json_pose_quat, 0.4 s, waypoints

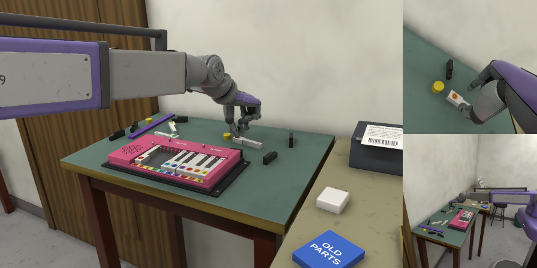R 788 -188 902, 13 -5 -99, 93 -33 14, 12, tips 15 26 122, 15 69 123, 7 37 86, -9 32 78, -18 32 70. Base. Camera 31 -453 1214, 83 42 -37, 43 -90 -7
{"arm": {"position": [0.788, -0.188, 0.902], "rotation": [0.058, 0.814, 0.577, 0.041], "gripper": 0.012, "thumb": [0.015, 0.026, 0.122], "index": [0.015, 0.069, 0.123], "middle": [0.007, 0.037, 0.086], "ring": [-0.009, 0.032, 0.078], "little": [-0.018, 0.032, 0.070]}, "base": [0.000, 0.000, 0.000]}

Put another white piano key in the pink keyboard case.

{"arm": {"position": [0.788, -0.189, 0.877], "rotation": [0.055, 0.814, 0.577, 0.037], "middle": [0.007, 0.037, 0.087], "little": [-0.018, 0.032, 0.071]}}
